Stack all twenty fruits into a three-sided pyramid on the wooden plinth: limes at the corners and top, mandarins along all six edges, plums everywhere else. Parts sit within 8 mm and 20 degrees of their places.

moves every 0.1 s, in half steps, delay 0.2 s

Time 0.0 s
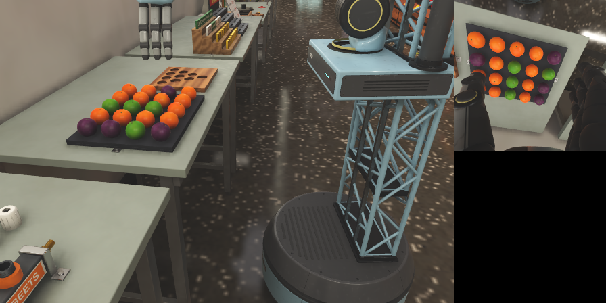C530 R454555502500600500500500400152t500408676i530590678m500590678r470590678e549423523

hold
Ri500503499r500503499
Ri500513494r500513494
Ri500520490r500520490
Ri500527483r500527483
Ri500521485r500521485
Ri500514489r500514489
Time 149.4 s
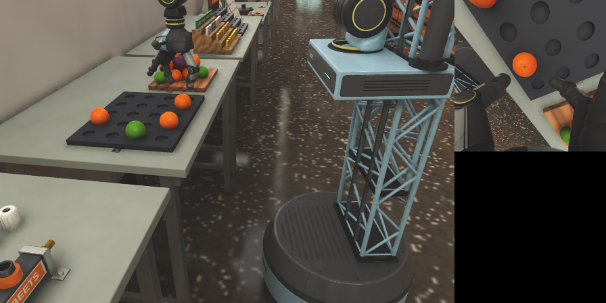C530 R460596536500600500423500564068t500453676i530622659m500544678r470625657e528434520

hold
hold
hold
R502518501
R502540501t500502500i500502498m500498500
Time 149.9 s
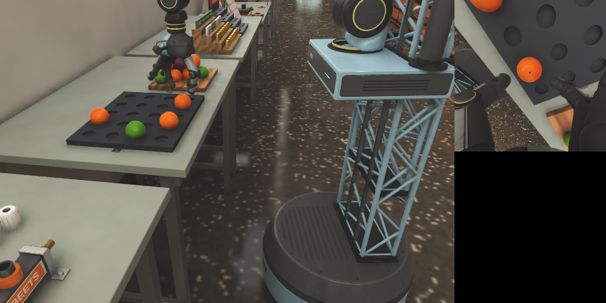C530 R461598535500600500423500564068t500453676i530622659m500544678r470625656e527435519

R502556501t500505500m500495500
R500554500
R502542501t500505500m500495500
R500528500t500505500m500495500
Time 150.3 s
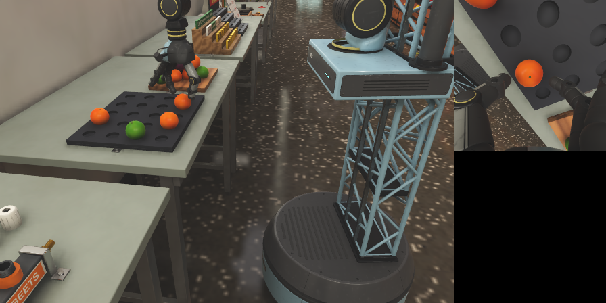C530 R461604535500600500423500564065t500454676i530622660m500543678r470625656e522438520

R500514500t500505500m500495500
Rt500500499m500495500
Rt500501500m500499500
Rt500504499i500502498m500495499r500497502
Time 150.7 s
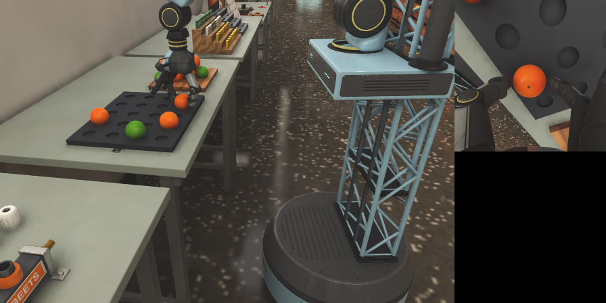C530 R461611535500600500423500564055t500459676i530621660m500537678r470625656e518442521

R500498500t500508499i500498501m500491498r500493506
R500482500t500509498i500494505m500488497r500493506
R501464503i500493506r500492506
R499440515t500508499i500494504m500488498r500492506
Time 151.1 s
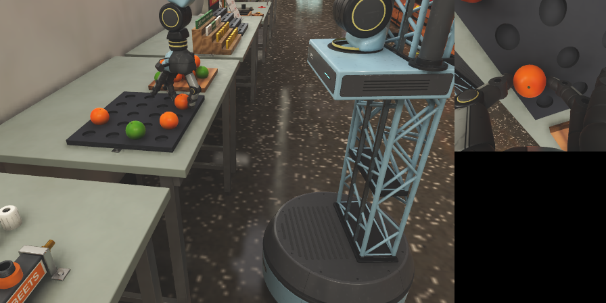C530 R461610535500600500423500564053t500460676i530616664m500536678r470620661e518441521

R493424535i500495504r500492506
R487422568i500495503r500492505
R483432597i500494504r500492505
R480446619r500492505
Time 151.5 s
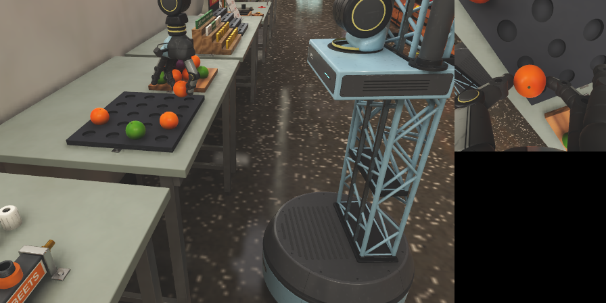C530 R460596542499600500423500564052t500460676i530609669m500535678r470610668e527435523

R477458626i500496502r500492505
R478466627i500498501m500488497r500491504
R477470628
R477472628i500497501r500495502
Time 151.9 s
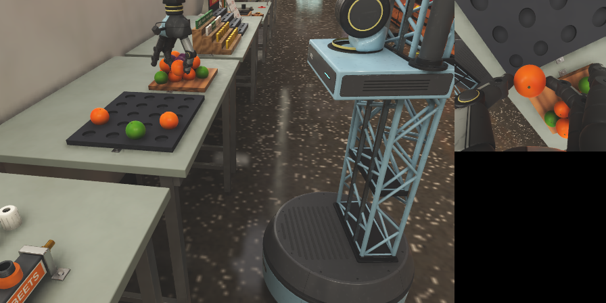C530 R456587564500600500423500564052t500461676i530604673m500535678r470601673e529434531

R477472628
R478472627i500497502
R477472628i500495502
R476472627
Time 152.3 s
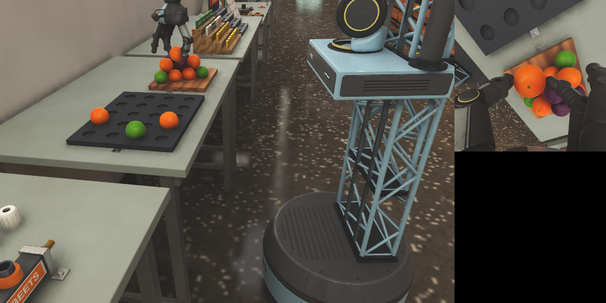C530 R451581594500600499423501564051t500460676i530601674m500535678r470595676e526439545

R477476624i500498501
R480484614i500498501
R484492598
R488506570
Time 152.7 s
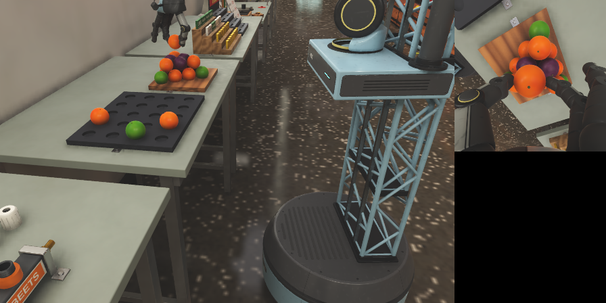C530 R446576619500600499423501564051t500460676i530597676m500535678r470595676e523446558

R493514544
R497510519
hold
R499498497
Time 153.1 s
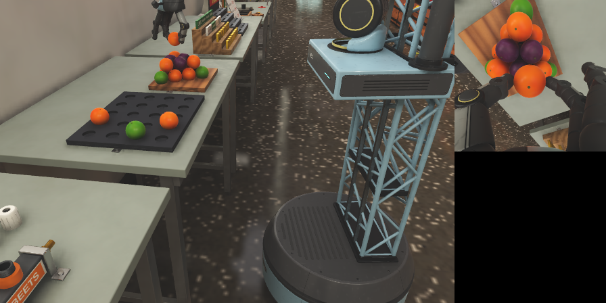C530 R445578630500600499423501564051t500460676i530595676m500535678r470595676e520451564

hold
R500500500
hold
R500508500
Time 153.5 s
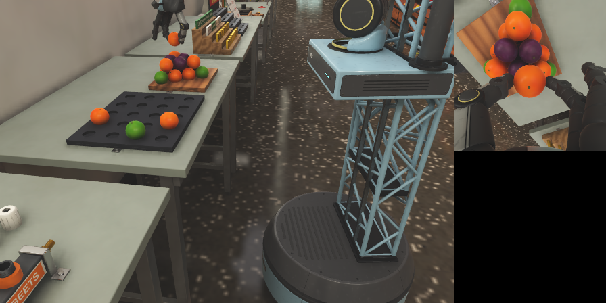C530 R444578630500600500423500564051t500460676i530595676m500535678r470595676e520451564

R500524500
R500538500
R502542501
R502536501t500504499m500494499
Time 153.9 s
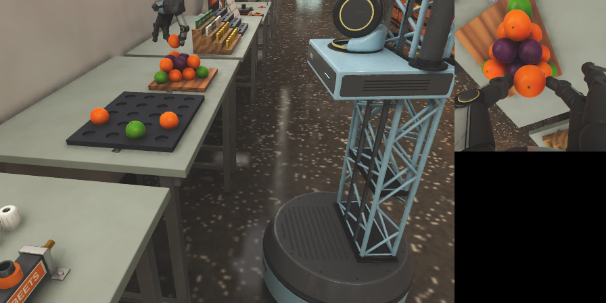C530 R445582630500600500423500564051t500460676i530595676m500535678r470595676e519452565

R500524500t500501500m500499500
R500512500t500499500m500501500
Rt500499500
Rt500499500m500501500
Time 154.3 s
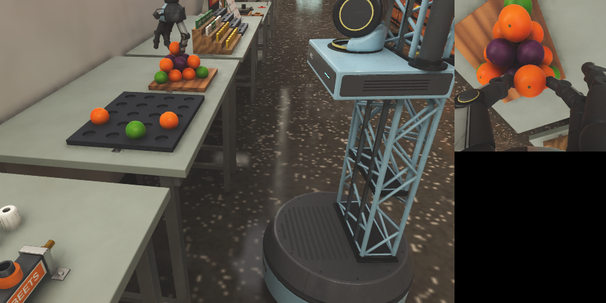C530 R445588630500600500423500564054t500459676i530595676m500537678r470595676e517455566

R500500500t500499500
Rt500495500i500502499m500505500r500502499
R500494500t500492500i500515492m500509500r500515492
R500480500i500522487m500507500r500517491
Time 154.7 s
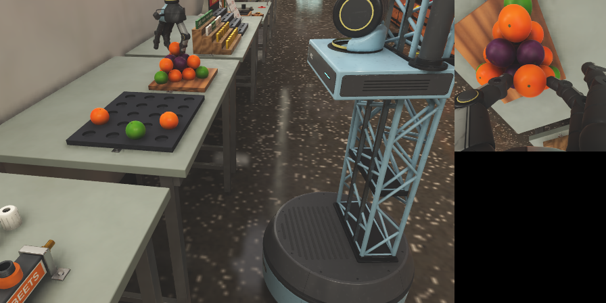C530 R445588630500600500423500564058t500458676i530595676m500539678r470595676e517455566

R499462493t500498500i500522486m500503500r500516490
R502444474i500514490r500515489
R505440448i500508493r500513490
R507454413i500505496
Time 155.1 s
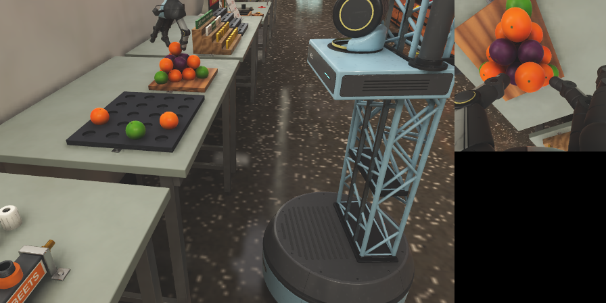C530 R445583629500600500423500564069t500452676i530618663m500545678r470612666e518453565

R508476387i500504497r500505496
R508496373
R509508371
R510514374
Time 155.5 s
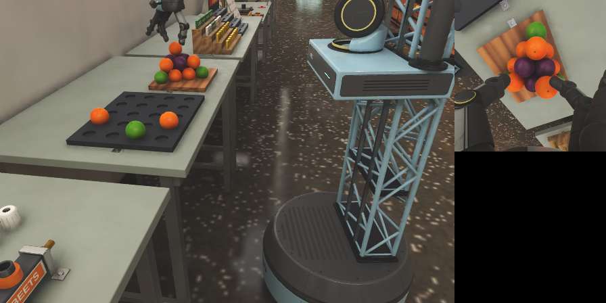C530 R446575607499600500423499564069t500453676i530623658m500545678r470624657e525441551

R508516373
R509516371
R509516371
R509516371
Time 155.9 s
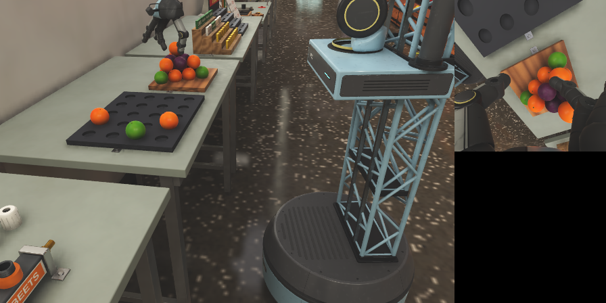C530 R448578581499600500423499564069t500453676i530625657m500545678r470624657e528436538

R509516371
R509518371
R508516373
R511516372
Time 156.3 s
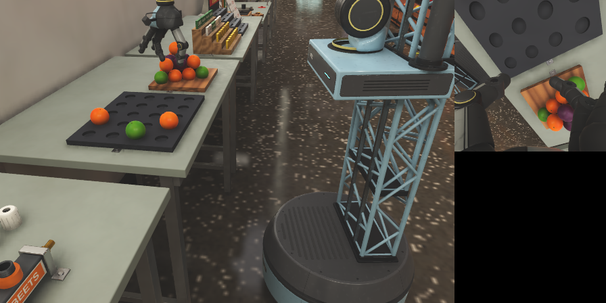C530 R450581558500600500423499564069t500453676i530625657m500545678r470624657e529433530

R509516371
R508518373
R510520374
R509524376
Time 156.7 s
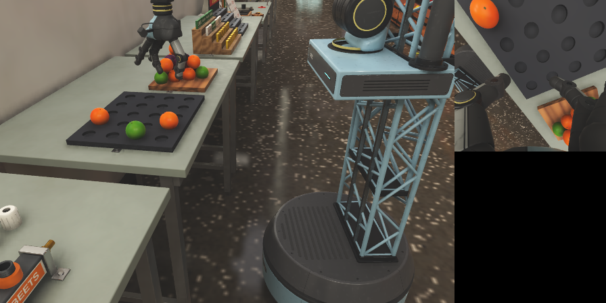C530 R452585528500600500423499564069t500453676i530625657m500545678r470624657e531432515

R509528380
R507536397
R506540420
R506538451
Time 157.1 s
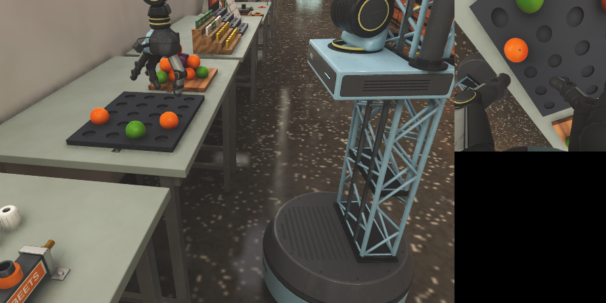C530 R453591504500600501423499564069t500453676i530625657m500545678r470624657e529434504

R502532474
R501518494
R500506500
hold
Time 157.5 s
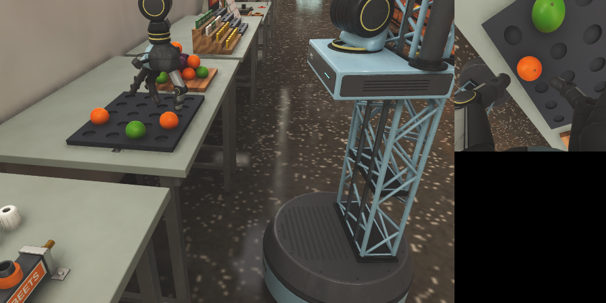C530 R454598497500600500423500564069t500453676i530625657m500545678r470624657e526437500

R500498500
hold
hold
R500514500
R502534501m500499500
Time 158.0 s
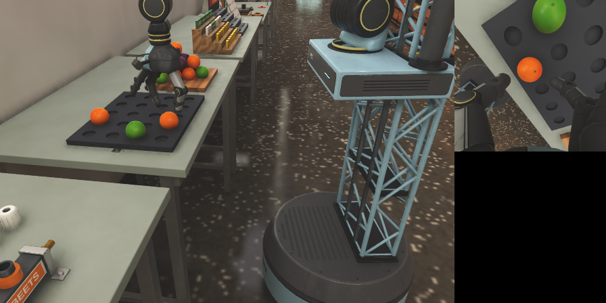C530 R454598497500600500423500564069t500453676i530625657m500545678r470624657e526437500

R501552503t500504500m500496500
R501556503t500505500m500495500
R500548500t500505500m500495500
R500534500500500500500t500505500m500495500
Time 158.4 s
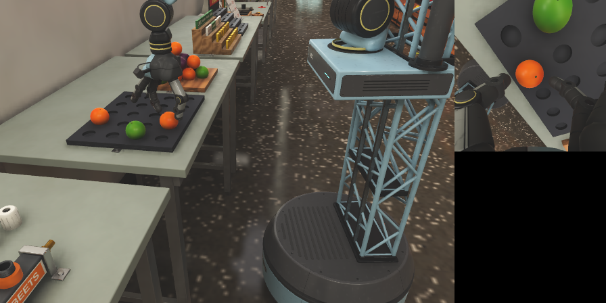C530 R454605497500600500423500564065t500454676i530625657m500543678r470624657e522440500

R500516500t500505500m500495500
R500506500t500501500m500495500
Rm500495500
Rt500502499m500497499
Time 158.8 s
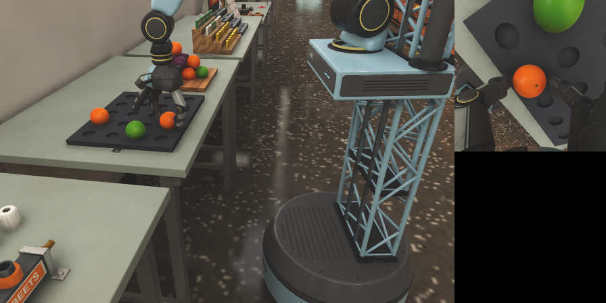C530 R454611497500600500423500564055t500458676i530625657m500537678r470624657e517445499

Rt500506499i500496503m500493498r500496503
R501488498t500509498i500493506m500489497r500493506
R500472500t500509498i500493506r500492506
R499448511t500509499i500492506m500489498r500492506
R498430526i500492506r500492506
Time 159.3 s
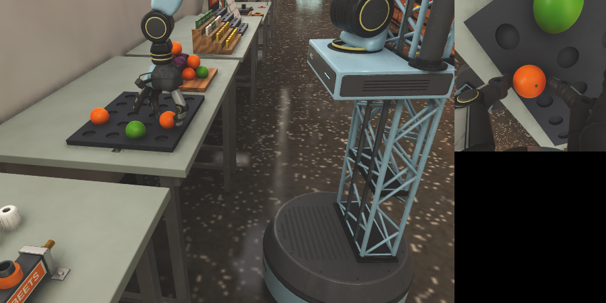C530 R454610497500600500423500564052t500459676i530620661m500535678r470620661e517444499

R494426554t500508499i500492505m500488498r500492505
R491432586i500492505r500492505
R487446611i500492505r500492505
R487458620i500492505r500492505
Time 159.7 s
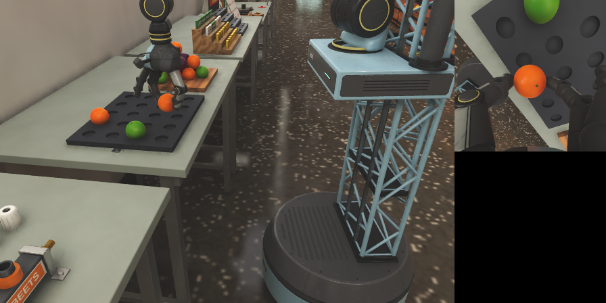C530 R453596504500600500423500564051t500461676i530610668m500535678r470610668e525437503

R487468622i500492505m500488497r500492505
R486474624i500491504r500491504
R485476626
R487478627i500495502r500496502
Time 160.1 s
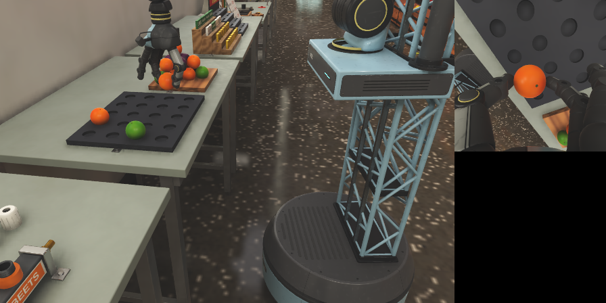C530 R450588532500600500423500564051t500461676i530599674m500535678r470599675e528434518

R485476626
R488478625
R486478624
R485478626
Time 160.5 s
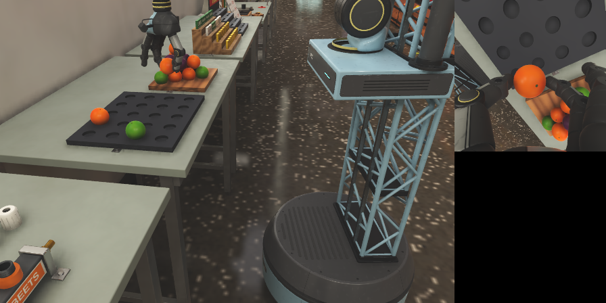C530 R448583555500600500423500564051t500461676i530595676m500535678r470595676e528434527

R485476626
R488476625
R486478624
R486482624
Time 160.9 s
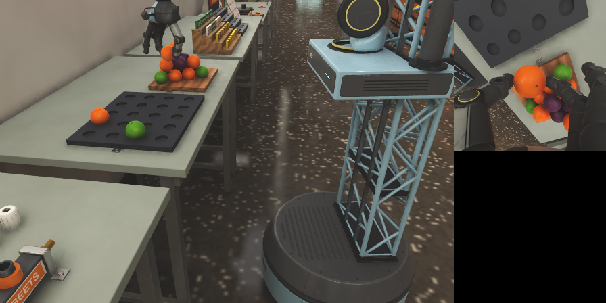C530 R445579581500600499423501564051t500461676i530595676m500535678r470595676e526437538

R488488613
R491494599
R491504572
R494514549
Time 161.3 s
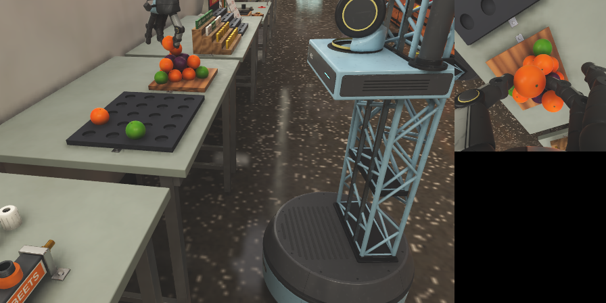C530 R442576607500600499423501564051t500461676i530595676m500535678r470595676e522444552

R497514523
R498506508
hold
hold
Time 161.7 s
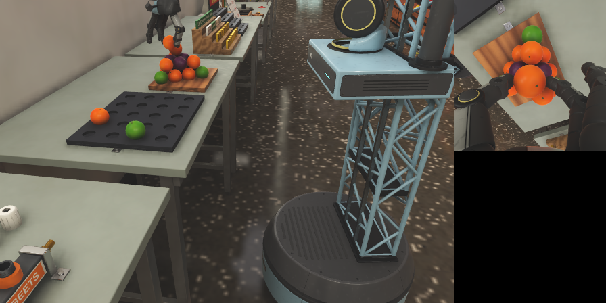C530 R442578614500600499423501564051t500461676i530595676m500535678r470595676e520447556

R502516501
R503532504
R502542505
R502540505t500506499m500491498
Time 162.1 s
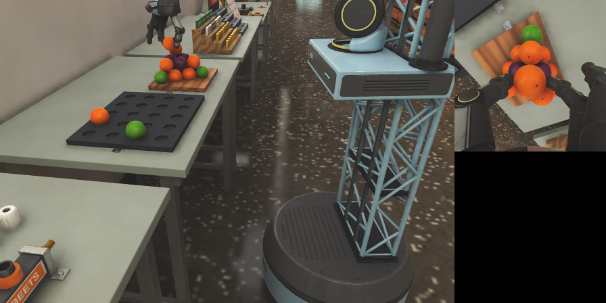C530 R442581614500600500423500564051t500461676i530595676m500535678r470595676e519448556

R503530504t500502500m500497500
R502520501t500499500m500501500
hold
Rt500499500
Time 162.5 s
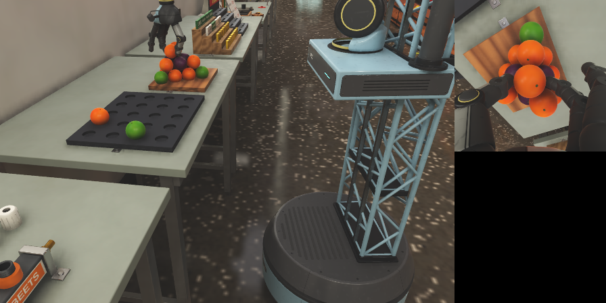C530 R442587615500600500423500564053t500460676i530595676m500536678r470595676e517451558

Rt500499500m500501500
Rt500497500m500502500
R500498500t500493500i500510495m500508500r500510495
R500484500t500493500i500517491r500517491
R499468497t500496500i500517490m500505500r500519489
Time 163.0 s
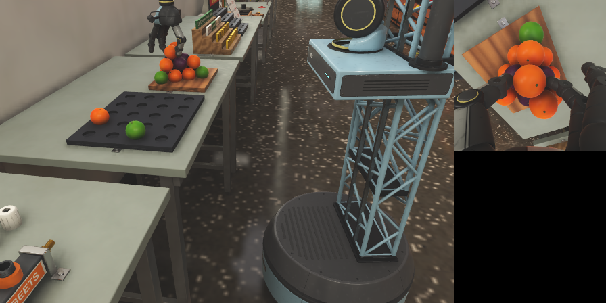C530 R442588615500600500423500564058t500457676i530595676m500538678r470595676e517451558

R491452475t500499500i500516489r500515489
R479450446500502500500t500501500i500513491r500511491
R463462412500506500500i500509493r500510492
R453482387501510498500i500506495
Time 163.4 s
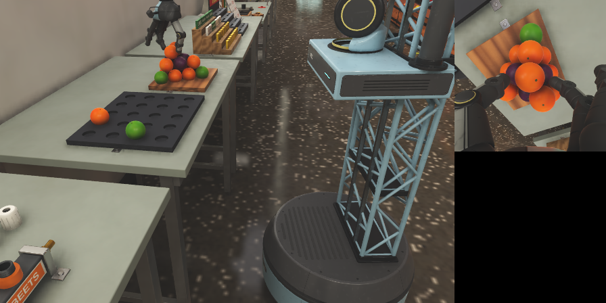C530 R441581612500600500423500564069t500452676i530615664m500544678r470616664e519447554

R448502375501512498500
R447510373500514500500i500503498r500501499
R448516375500516500500
R448516375500518500500
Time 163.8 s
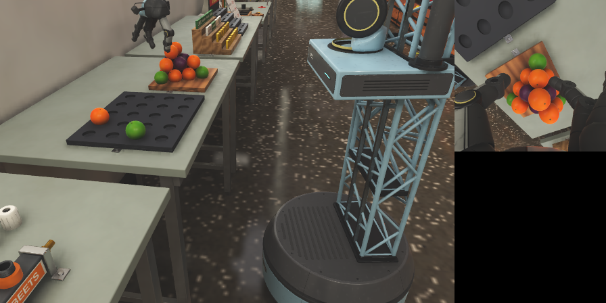C530 R431578589500600501428500570068t500453676i530624658m500544678r470624657e516446541

R447518374500518500500
R447518373497518501500r500502498
R448518375497518501500
R448518375499518502500
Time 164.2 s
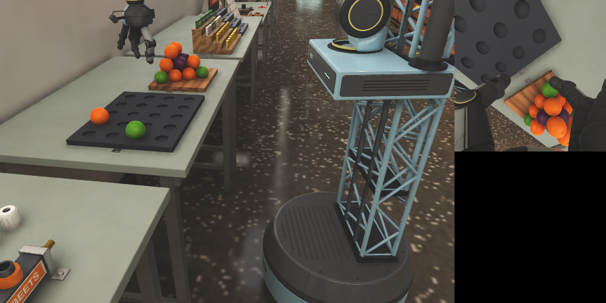C530 R422581567500600501437500578068t500453676i530625657m500544678r470623659e511448531

R449518374500518500500
R449518374500518500500r500503497
R448522375500518500500
R449526378499516502500
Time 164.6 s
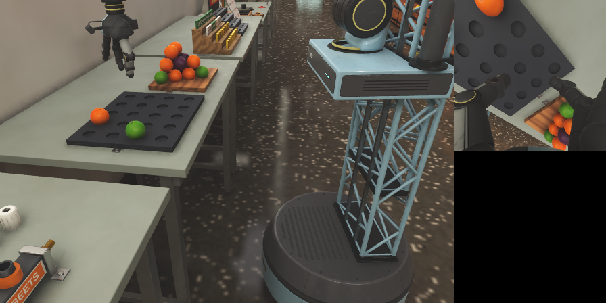C530 R411584541500600500448500585068t500453676i530625657m500544678r470623659e506453517

R454534390499514502500
R461540407499514502500
R472542438499512502500
R485538465499510502500
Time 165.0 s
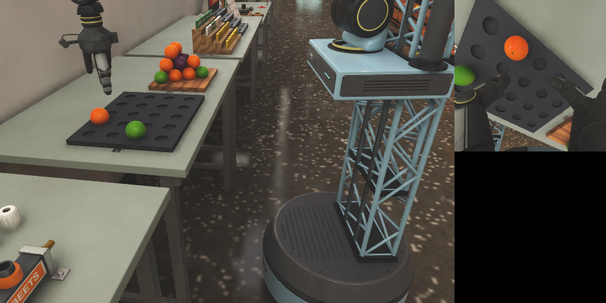C530 R401590516501600500458500591068t500453676i530625657m500544678r470622659e499462504

R495524488499508502500
R500510496
hold
hold
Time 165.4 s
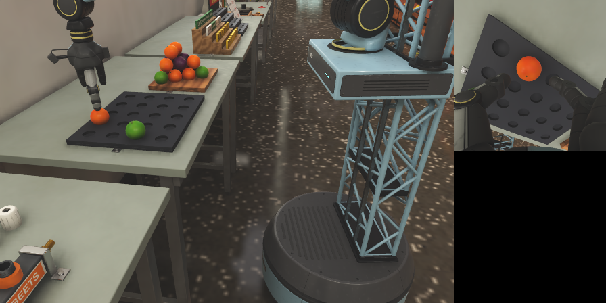C530 R396598507500600500466500594068t500453676i530625657m500544678r470622659e495469499

R500520500
R500540500t500502500m500498500r500502498
R502556501t500505500m500495500
R501554503t500505500m500495500
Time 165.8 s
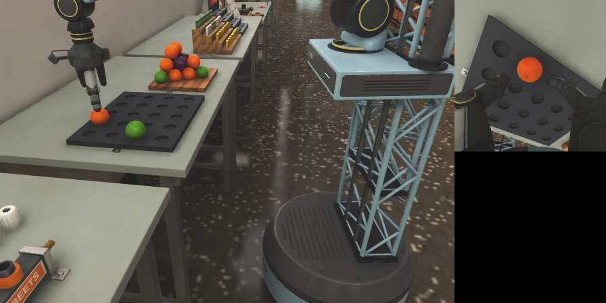C530 R397600507500600500466500594068t500453676i530625657m500544678r470622659e494471499

R502544501t500505500m500495500r500503497
R497528501t500505500m500495500
R500514500t500505500m500495500
Rt500501500m500494500
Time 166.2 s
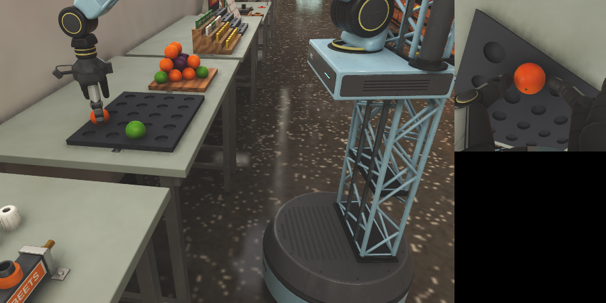C530 R397610507500600500466500594059t500457676i530625657m500540678r470621660e492475499

Rt500502499m500497499
Rt500505499i500498502m500493498r500502498
R500496500t500508498i500494505m500489497r500498502
R500482500t500509498i500492507m500488497r500494505
R501464503i500492506r500492506
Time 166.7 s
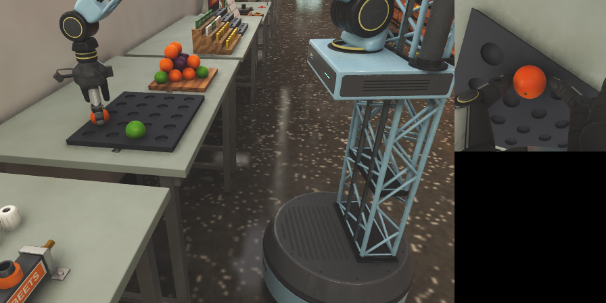C530 R397611507500600500466500594053t500459676i530624658m500536678r470620661e491476499

R506440510i500492506r500492506
R513424523i500492506r500494504
R526418550500502500500i500492505r500495504
R542424579501506498500i500492505r500495503
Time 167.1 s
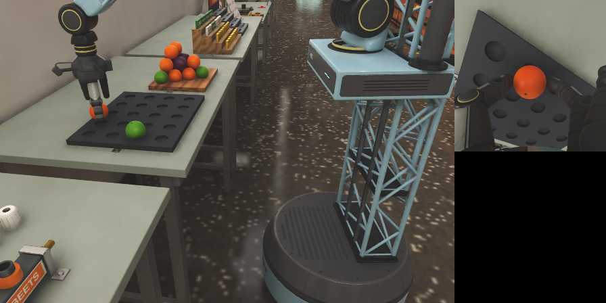C530 R397603508500600500466500594052t500460675i530614666m500535678r470612668e495469500

R551440600499508497500i500494504r500495503
R555454606498510499500i500493504
R557468610500510500500i500495503r500496502
R559472611501510498500i500498501
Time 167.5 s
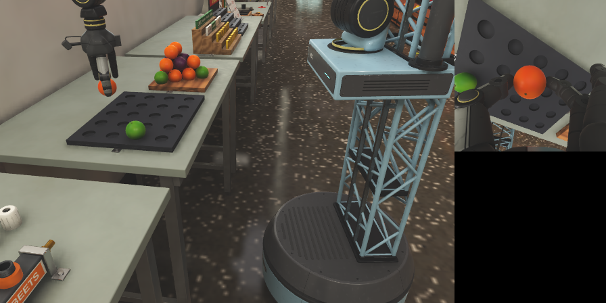C530 R406589524500600500470500595052t500461675i530605672m500535678r470605672e503456508

R560474613501512498500i500498501r500496502
R559476615501512498500r500496502
R560476613500512500500
R559476611500514500500
